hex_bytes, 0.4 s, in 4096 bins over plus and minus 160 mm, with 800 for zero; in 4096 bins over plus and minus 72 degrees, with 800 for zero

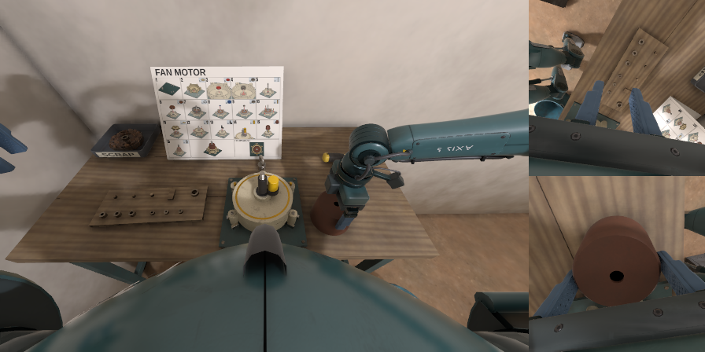R 188 431 257, 0 100 -1, 0 -1 -100, 101. L -389 195 205, 0 100 0, -34 0 94, 35. Base. Head 0 50. Camera 493, 0 77 64, 100 0 0

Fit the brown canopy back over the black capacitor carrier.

7FC8083BA8027FF7F92C6800800800800800800AE6800800800800800
